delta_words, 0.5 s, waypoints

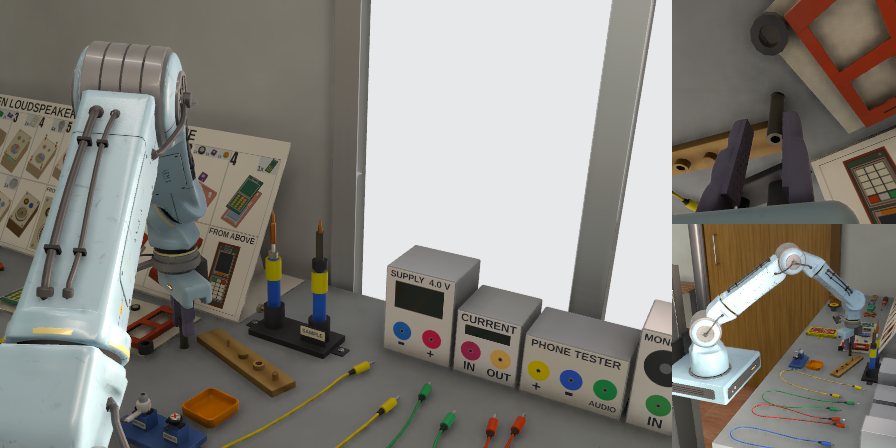R -229 523 983, 0 100 0, -56 0 83, 26. Camera 568, 1 35 94, 100 -2 0

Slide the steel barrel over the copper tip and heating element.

R tipaway 0 close 17
